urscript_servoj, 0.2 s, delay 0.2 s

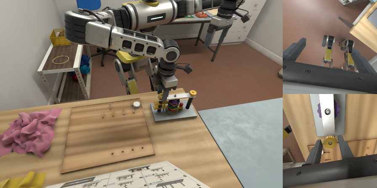R joints 111 44 -115 108 -79 76 -16, 426 -186 129, 0 0 -100, 97 -26 0, 38. L joints 111 49 -87 116 111 -101 69, 362 178 255, 0 0 -100, 0 -100 0, 110. Torso joints 355. Base. Camera 741 -510 571, -59 40 -71, 54 84 2
servoj([1.9321, 0.7719, -1.9993, 1.8793, -1.3736, 1.3349, -0.2837]) # right
rq_move(166) # right
servoj([1.9323, 0.8606, -1.5152, 2.0290, 1.9337, -1.7558, 1.2109]) # left
rq_move(0) # left
set_torso([0.355])
set_base([0.000, 0.000, 0.0000])

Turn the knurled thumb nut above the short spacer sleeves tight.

servoj([1.8893, 0.7861, -1.9461, 1.8784, -1.3994, 1.3643, -1.2394]) # right
servoj([1.9309, 0.8610, -1.5162, 2.0307, 1.9317, -1.7539, 1.2113]) # left
set_torso([0.356])
